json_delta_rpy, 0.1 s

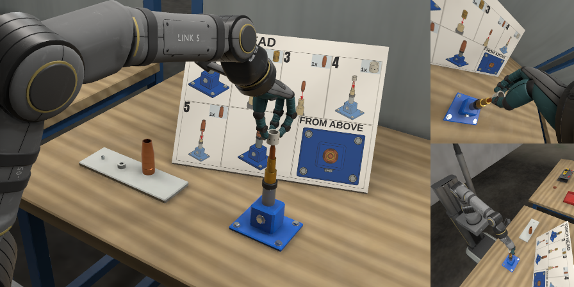R 558 -119 205, 0 0 -100, 94 -34 0, 11, tips 13 26 104, 20 46 106, 5 53 105. Base. Camera -166 -500 660, 71 49 -51, 57 -82 2

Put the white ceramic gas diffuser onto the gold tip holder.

{"arm": {"position": {"x": 0.1, "y": 0.1, "z": -2.6}, "grip": 0.01}}
